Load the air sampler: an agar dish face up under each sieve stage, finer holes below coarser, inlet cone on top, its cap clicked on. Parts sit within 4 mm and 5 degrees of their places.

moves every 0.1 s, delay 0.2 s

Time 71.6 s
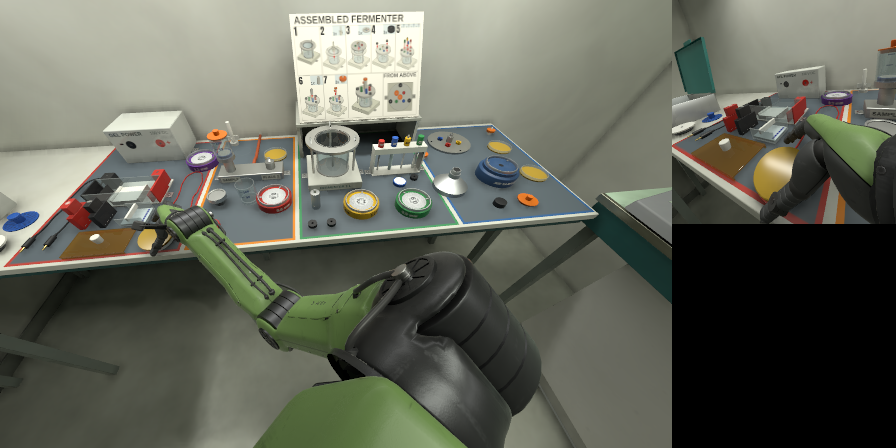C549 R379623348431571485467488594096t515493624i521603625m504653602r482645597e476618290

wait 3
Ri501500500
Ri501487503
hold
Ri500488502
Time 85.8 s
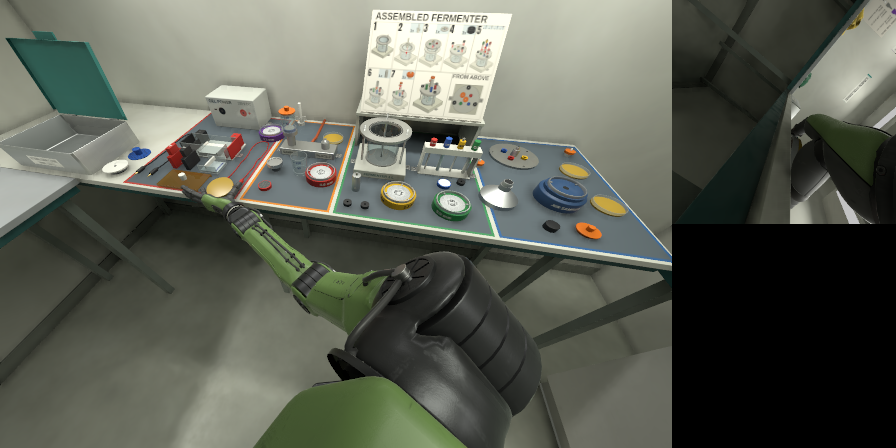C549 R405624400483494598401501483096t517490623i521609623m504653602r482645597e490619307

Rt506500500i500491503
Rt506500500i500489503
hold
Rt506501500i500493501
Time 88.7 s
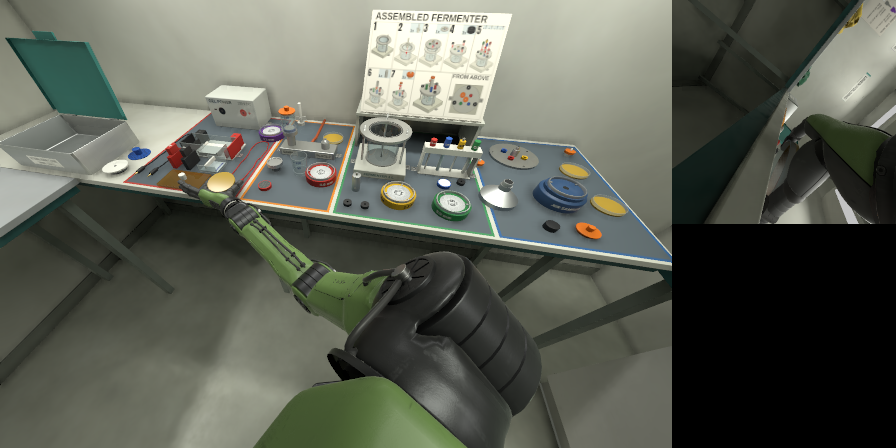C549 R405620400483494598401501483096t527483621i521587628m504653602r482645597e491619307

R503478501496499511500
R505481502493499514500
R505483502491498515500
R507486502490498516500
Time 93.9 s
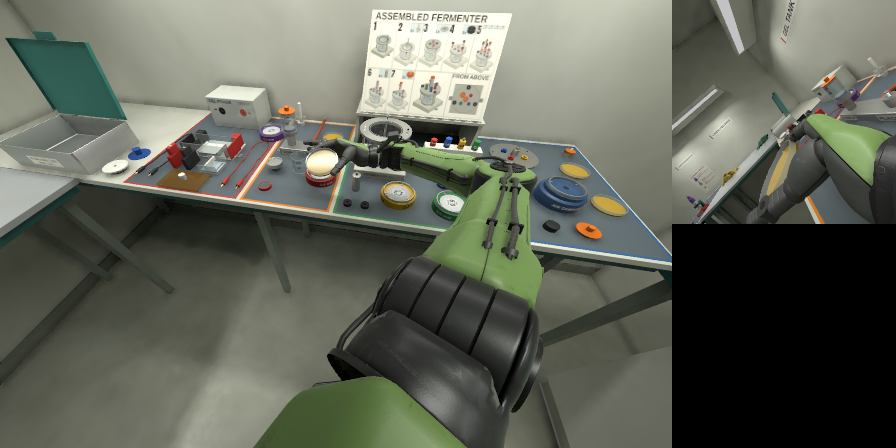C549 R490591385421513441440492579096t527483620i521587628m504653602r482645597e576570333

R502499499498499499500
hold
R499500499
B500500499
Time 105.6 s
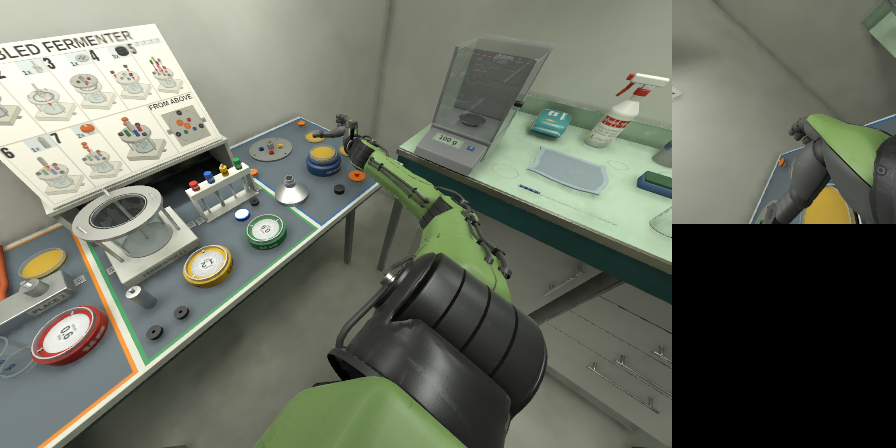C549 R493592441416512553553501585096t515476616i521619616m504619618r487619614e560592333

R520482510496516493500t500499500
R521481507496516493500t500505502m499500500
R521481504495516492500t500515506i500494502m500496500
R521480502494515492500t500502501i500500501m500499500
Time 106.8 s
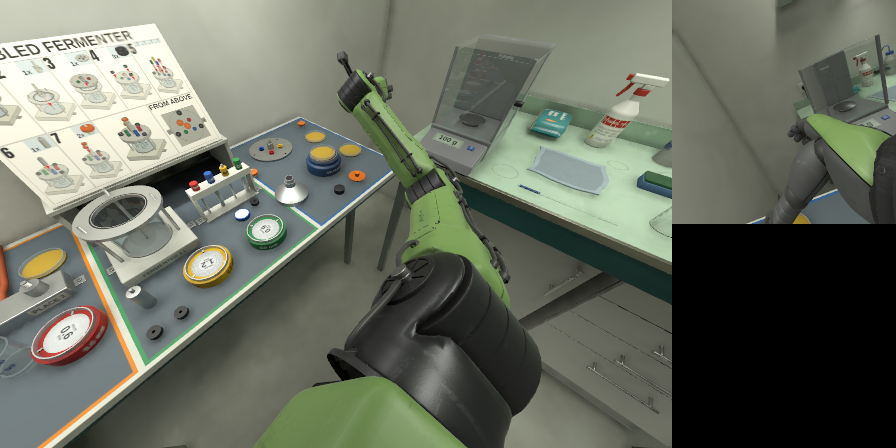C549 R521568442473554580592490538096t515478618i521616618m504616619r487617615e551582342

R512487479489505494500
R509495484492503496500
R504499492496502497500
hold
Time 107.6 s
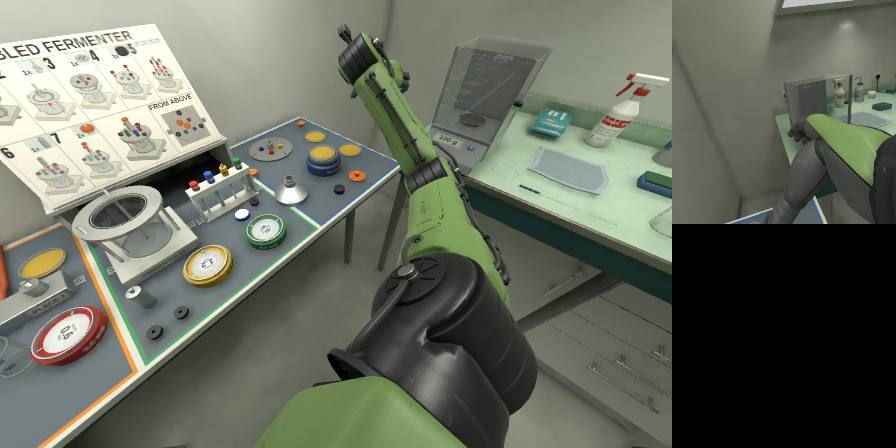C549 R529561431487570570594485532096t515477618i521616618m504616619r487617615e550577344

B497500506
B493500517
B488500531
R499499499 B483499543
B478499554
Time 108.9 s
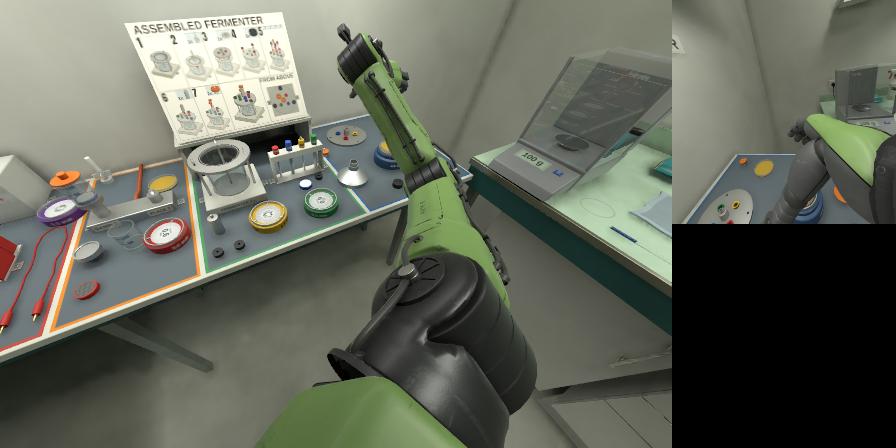C549 R528561431486570570594486532096t515477618i521616618m504616619r487617615e549577345

B474498561
B478498553
R501500500 B482499542
B487499530
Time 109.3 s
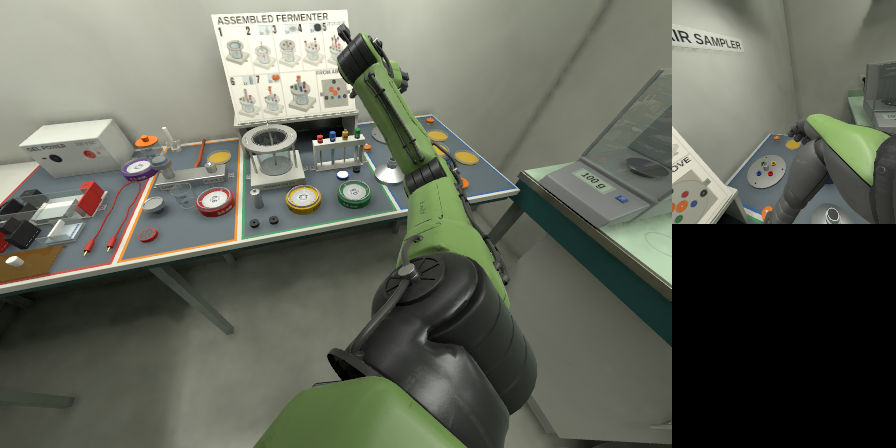C549 R528561431486570570594486532096t515477618i521616618m504616619r487617615e549577345

B492499519
R501500500500500500500 B499499509
B507499509
R500500501 B518500520
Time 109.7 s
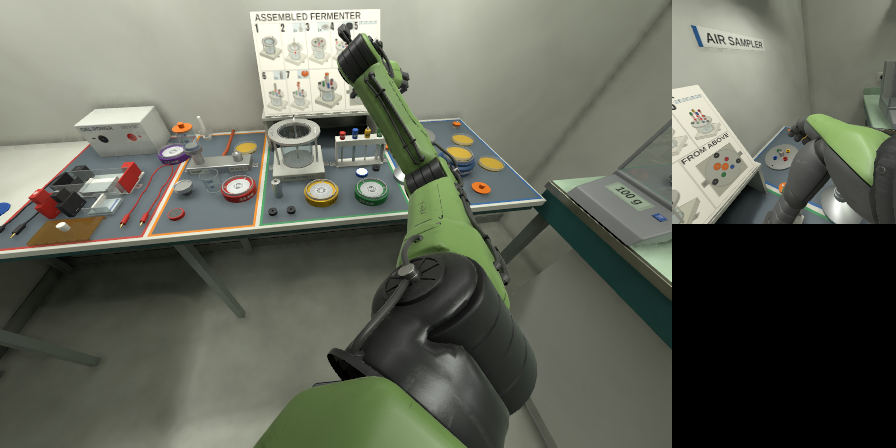C549 R528561431487570570594486532096t515477618i521616618m504616619r487617615e549577345

R497500501 B528500535
B538501549
R495501501 B547502559
B555503569
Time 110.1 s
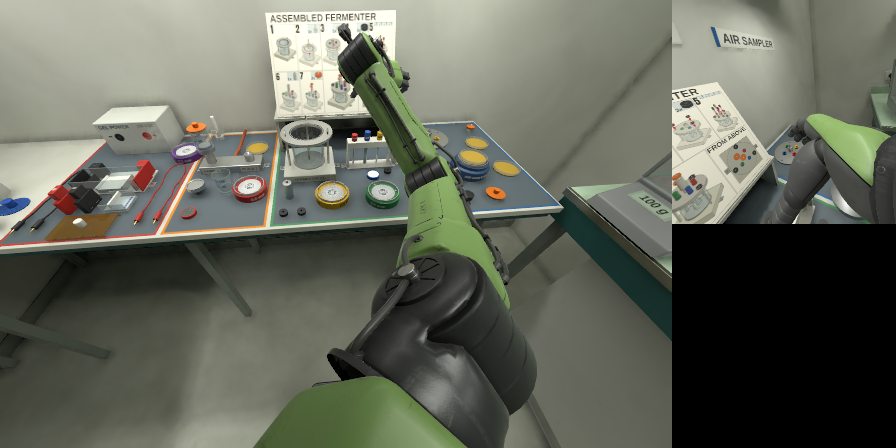C549 R528561432486570570594486532096t515477618i521616618m504616619r487617615e548577345

B561504575
B565505580
B567505582
R498500499 B568506581
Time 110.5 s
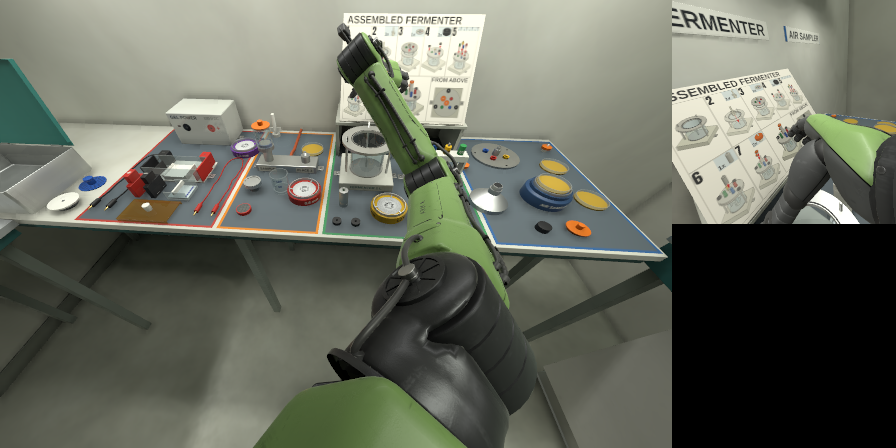C549 R528561431486570570594486532096t515477618i521616618m504616619r487617615e549577345

B567506579
B563505574
B558505567
B551504560
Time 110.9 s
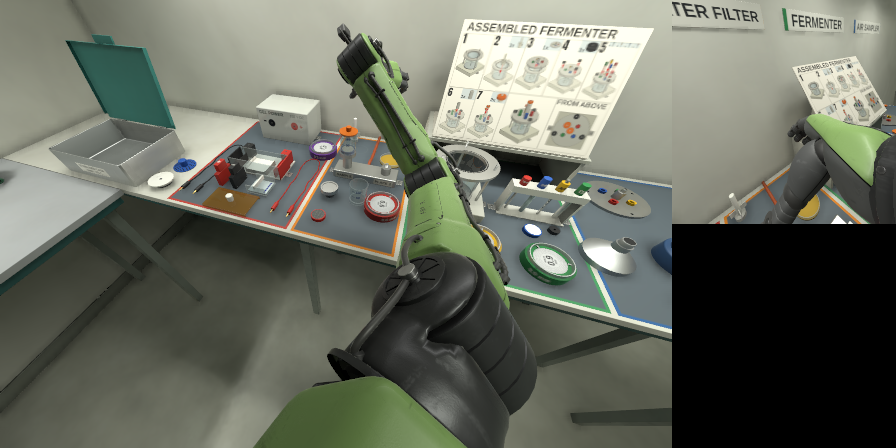C549 R528561431487570570594486532096t515477618i521616618m504616619r487617615e549577344

R501497498 B544503549
B534502537
R503498499 B524502526
B513502514
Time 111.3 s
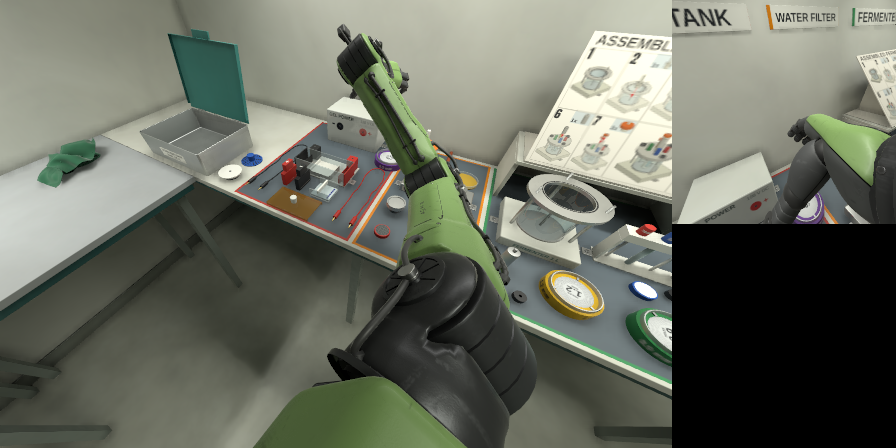C549 R528561431487570570594486532096t515477618i521616618m504616619r487617615e550577344

R503498498
hold
hold
hold
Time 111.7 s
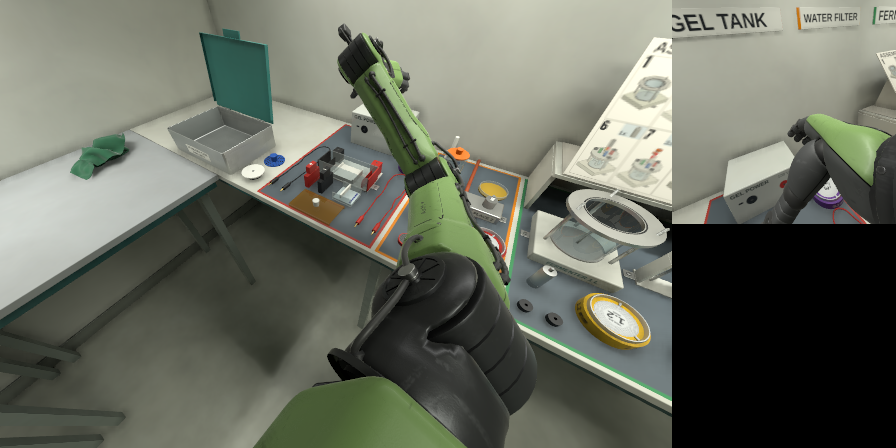C549 R529561431487570570594485532096t515477618i521616618m504616619r487617615e550577344

hold
hold
hold
hold
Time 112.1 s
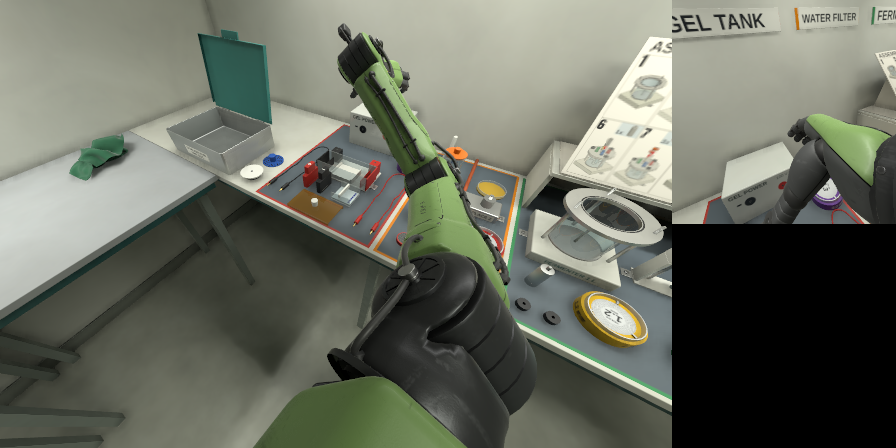C549 R529561431487570570594486532096t515477618i521616618m504616619r487617615e550577344

R507509504500503500500 B500500500
R515520508500506500500
R523530510500508500500
R528535509500510500500
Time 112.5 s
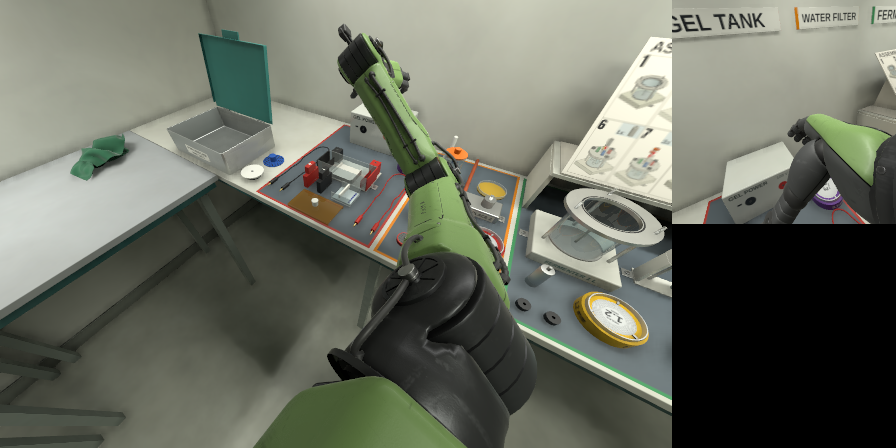C549 R530562432488570570594486531096t515477618i521616618m504616619r487617615e550577344

R532539507500512500500
R533542504500513500500
R534543500500513500500
R534543496500514500500
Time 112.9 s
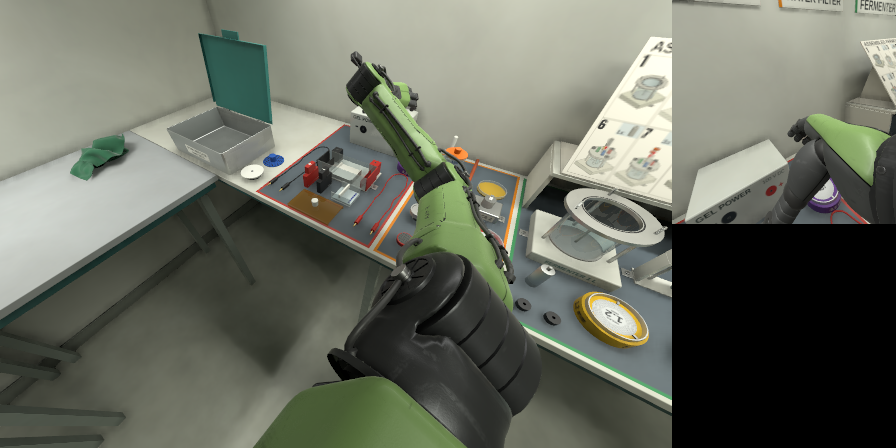C549 R541577436498570571598486517096t515477618i521616618m504616619r487617615e555579342

R533542491499515500500
R531541487499515500500
R527539484500514499500
R523535483500513499500
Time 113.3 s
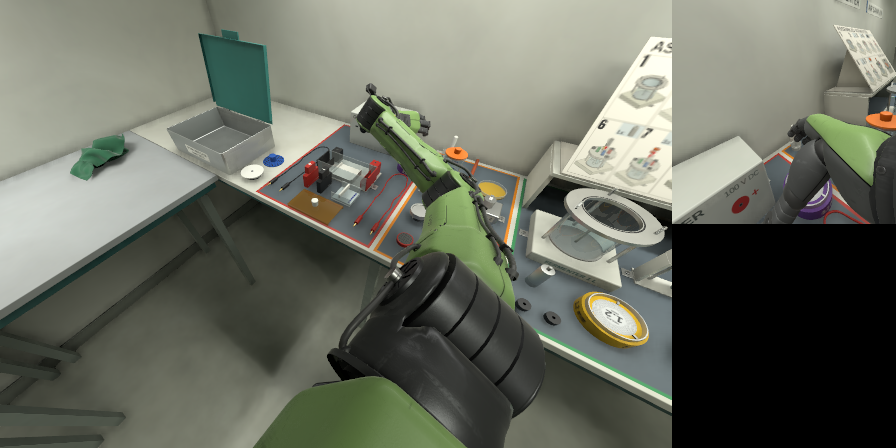C549 R556595435512570570599486497096t515477618i521616618m504616619r487617615e560581339

R517527485500510500500
R511518489500507500500
R505509494
R502503497
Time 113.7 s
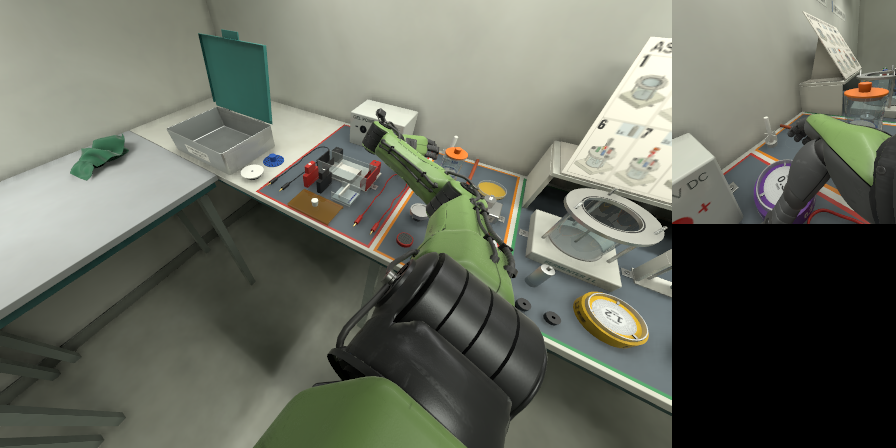C549 R566610429525570567597486479096t515477618i521616618m504616619r487617615e562585336

R500500499
hold
R500500501
R503505506500498500500
R506511511500495500500
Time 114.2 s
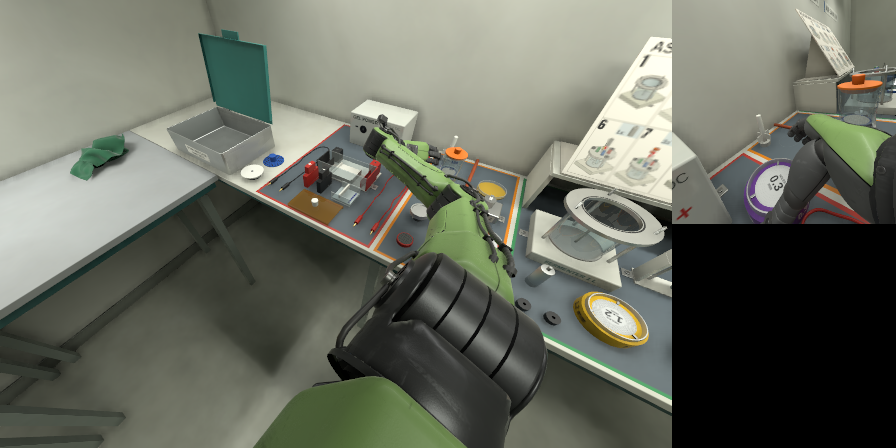C549 R568612427527570566596485476096t515477618i521616618m504616619r487617615e563586335

R507516513499493500500
R506517511500493500500
R504517508500494500500
R502515506500495500500
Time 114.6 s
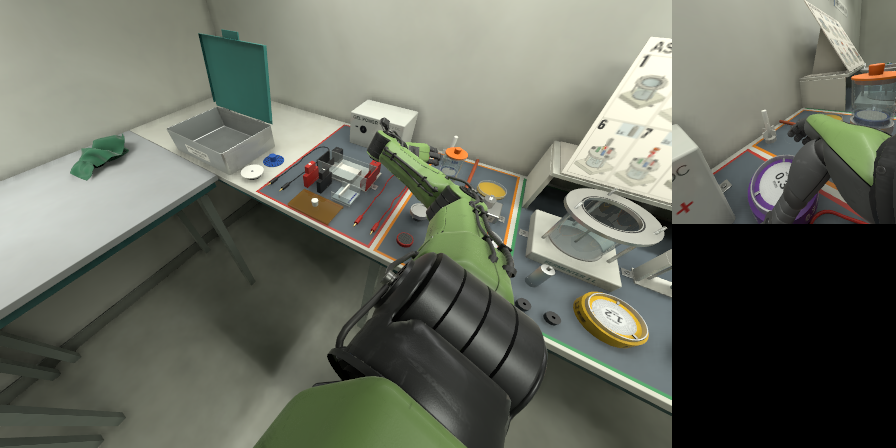C549 R570616431523570567597485482096t515477618i521616618m504616619r487617615e562587335

R501511503500496500500
R500507502500497500500
R500504501
hold
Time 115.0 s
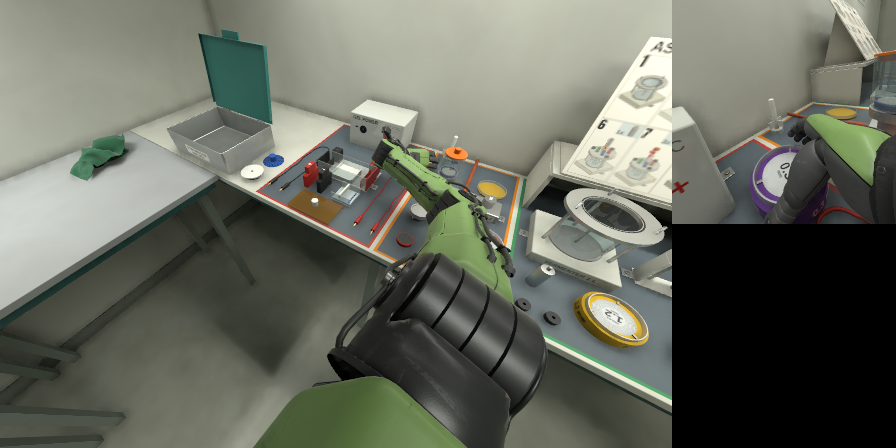C549 R571623434518570569598485490096t515477618i521616618m504616619r487617615e563588334

hold
hold
Rt493501500m500490503r500488504
Rt494511504m500488503r499487504
Rt496512505m500488503r500487504
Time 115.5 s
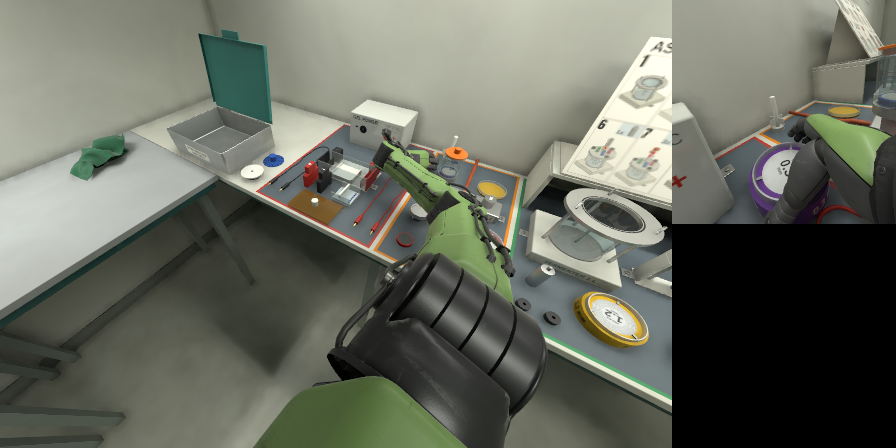C549 R571624434517570569599486491096t515477618i521616618m504616619r487617615e563589334

Rt499510504m500489502r500487503
Rt496506502m500489502r501487502
Rt494505501r501486502
Rt494507501r500486501
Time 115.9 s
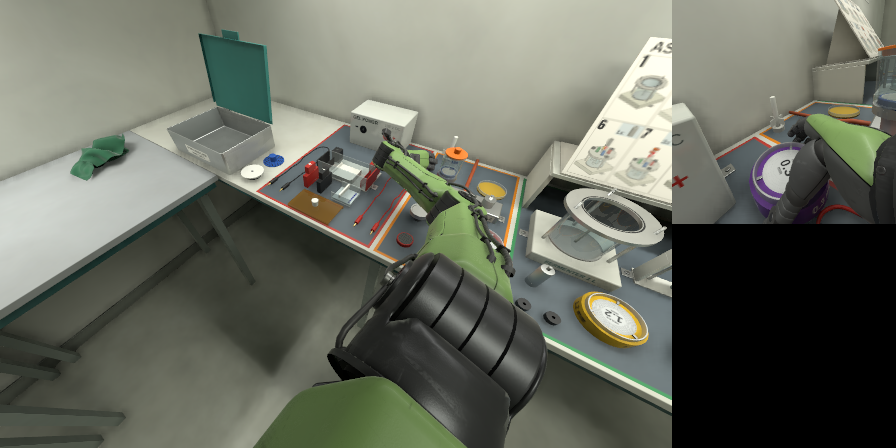C549 R571623434516570569599486491096t510483620i521616618m504607622r487603620e563589334

Rt496510503r500486501
hold
hold
R497490498500502500500
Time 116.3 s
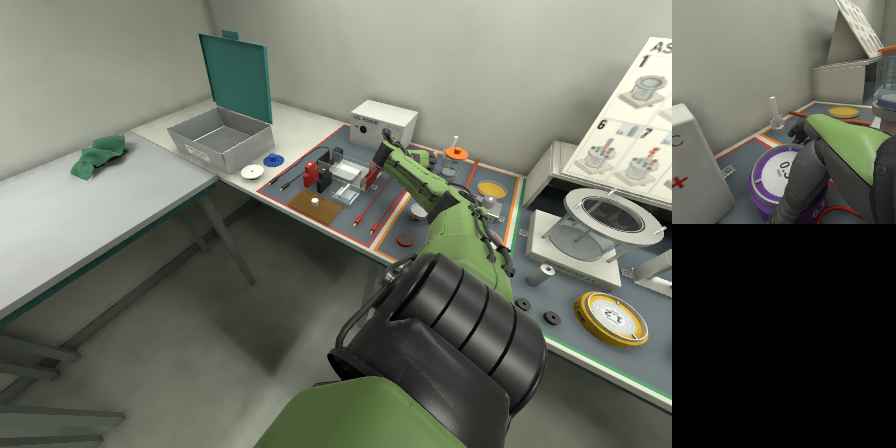C549 R571623434517570569599486491096t508481619i521616618m504603623r486599621e563589334

R493479497500504500500
R487468495501504500500
R481461493501503500500
R475457492500500500500
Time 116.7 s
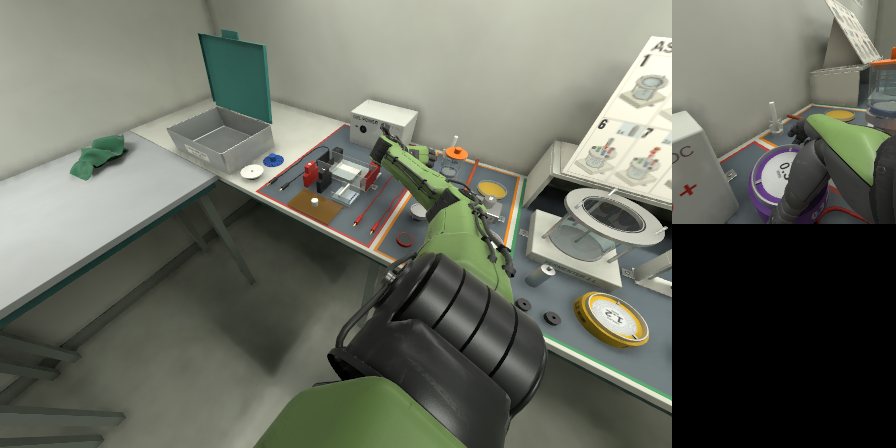C549 R569618433519571568598485488096t508481619i521616618m504603623r486599621e562588334

R471458492499498500500
R469458492500496500500
R469457491500494500500
R470457489500493500500
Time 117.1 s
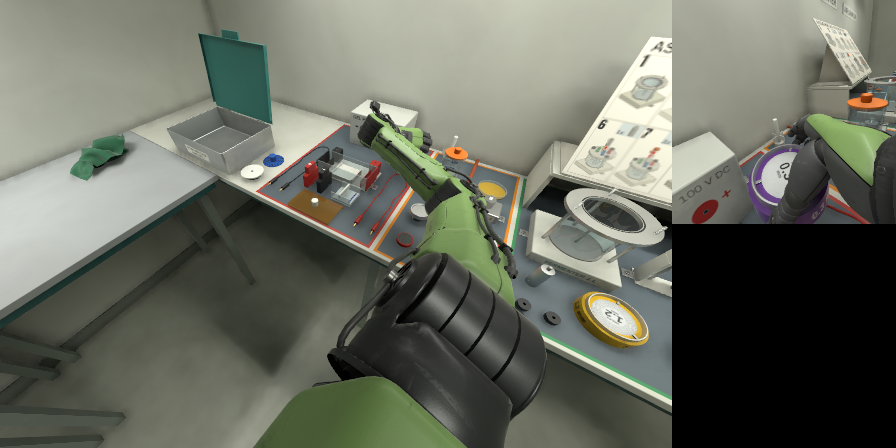C549 R558601430519571568598486488096t508480619i521616618m504603623r486599621e561584337

R471458488500492500500
R472458489500491500500
R474459492500490501500
R479462499500489501500
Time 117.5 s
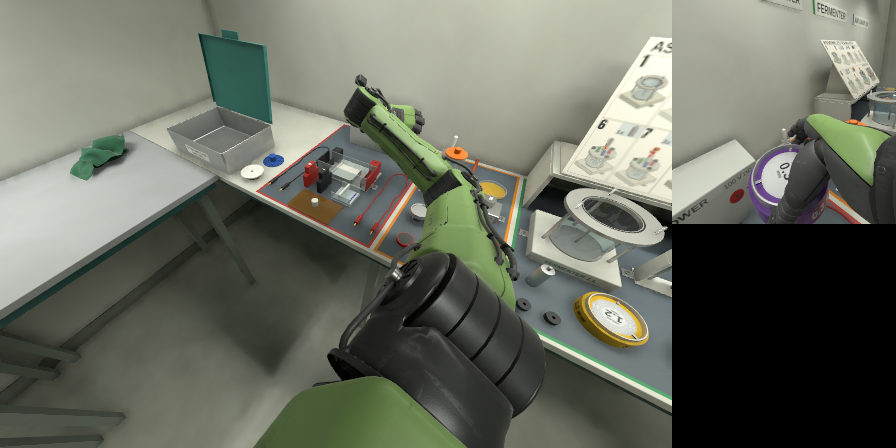C549 R545583425512570570599485498096t508480619i521616618m504603623r486599621e560580339

R484468507500488500500
R490478513500490500500
R495487514500492500500
R497494509
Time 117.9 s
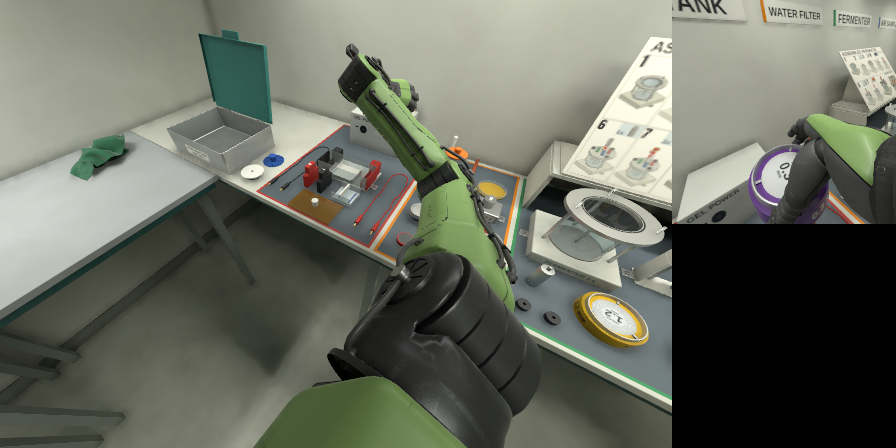C549 R537568426500571571598486514096t508480619i521616618m504603623r486599621e556577342

R499497503
hold
hold
hold
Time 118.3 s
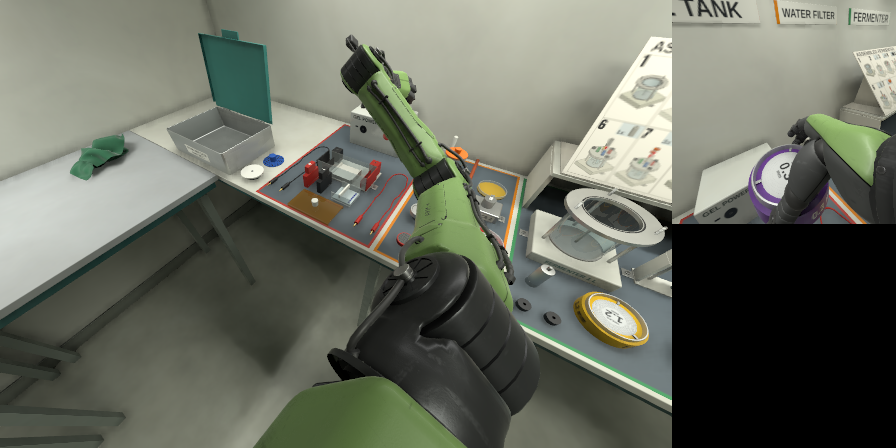C549 R536566429496571571597486519096t508480619i521616618m504603623r486599621e554576343

B496500496
B488500490
B479500482
B471501476
B464501469
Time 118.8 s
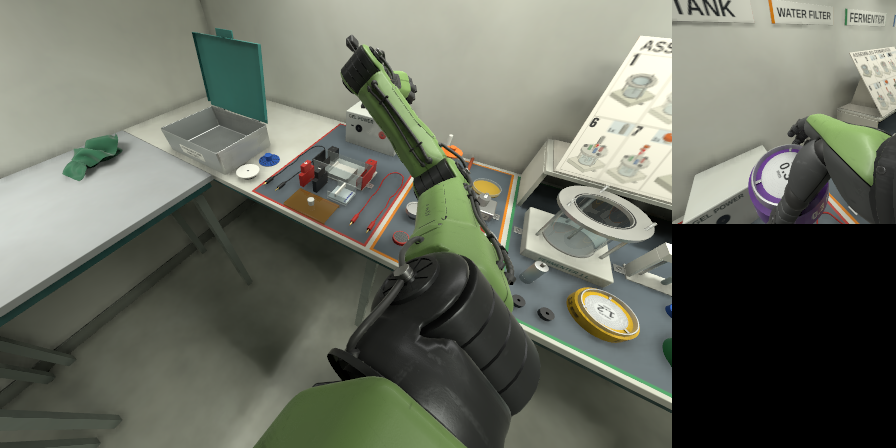C549 R536566429496571570597486519096t508480619i521616618m504603623r486599621e553576343

R501499499 B456501465
B449502459
R502498498 B444502452
B439503447
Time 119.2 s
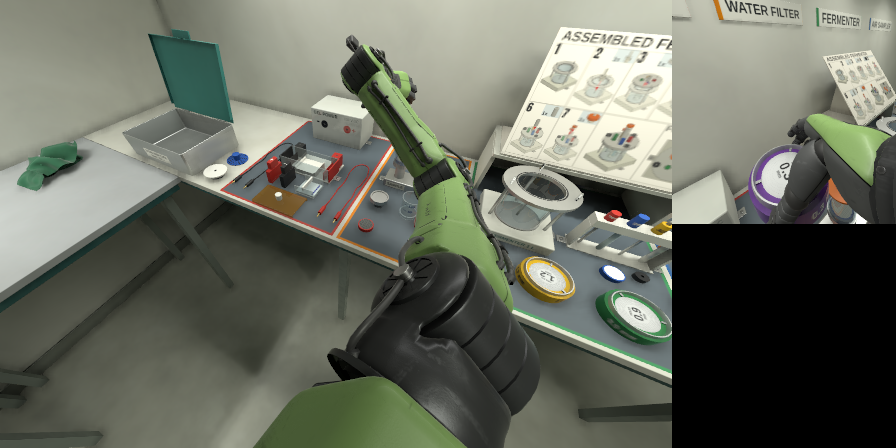C549 R536566429496571571597486519096t508480619i521616618m504603623r486599621e551576345

B434503443
B431504440
B429504438
B427504437
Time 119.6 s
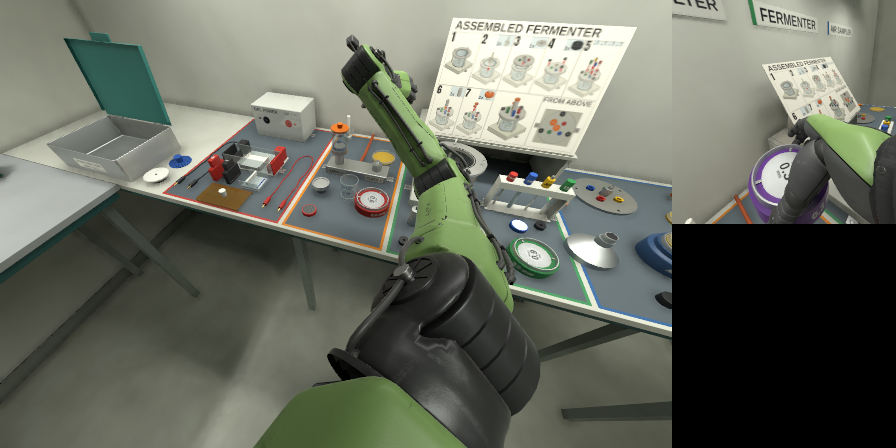C549 R536566429497571571597486519096t508480619i521616618m504603623r486599621e549576346

B427504438
B428504437
B430504439
B432504441
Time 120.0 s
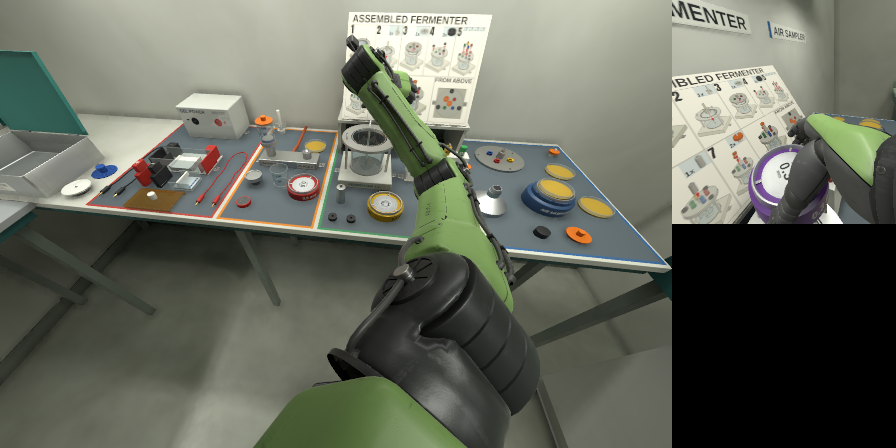C549 R536566429496571571597486519096t508480619i521616618m504603623r486599621e548576346

B436504445
B441503449
B446503455
B452502460
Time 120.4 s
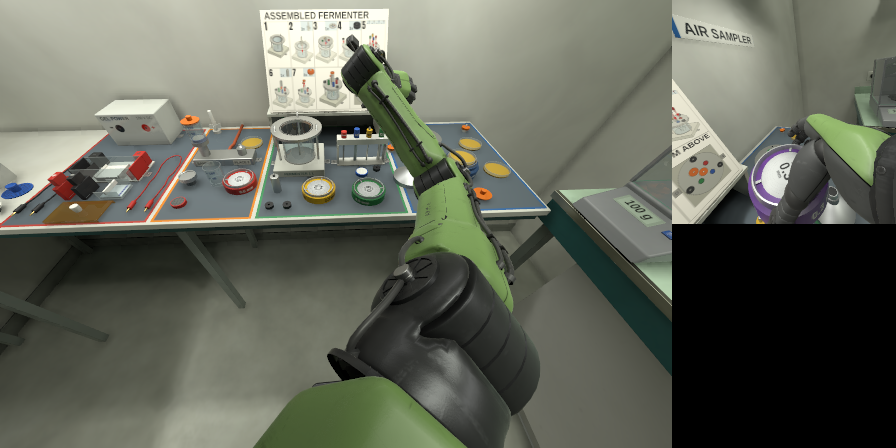C549 R536566429496571571597486519096t508480619i521616618m504603623r486599621e549576346

B459502466
B468502473
R497500500 B475501479
B484501488
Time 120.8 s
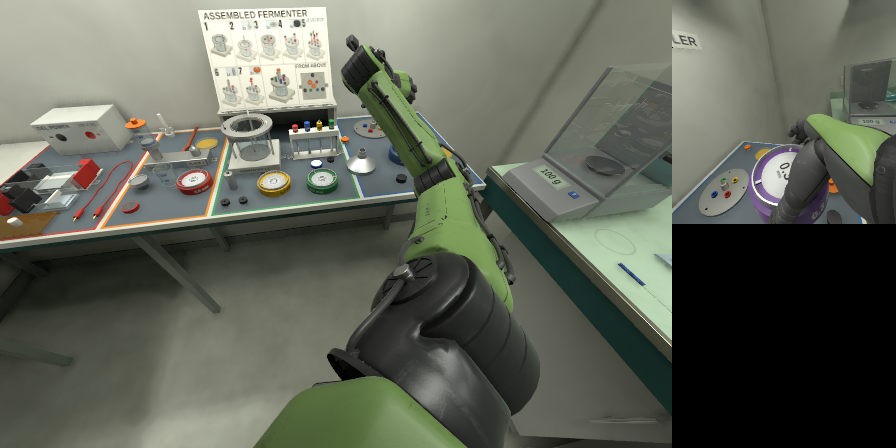C549 R536566429496571571597486519096t508481619i521616618m504603623r486599621e551576345

R497500500 B492501494
hold
hold
hold
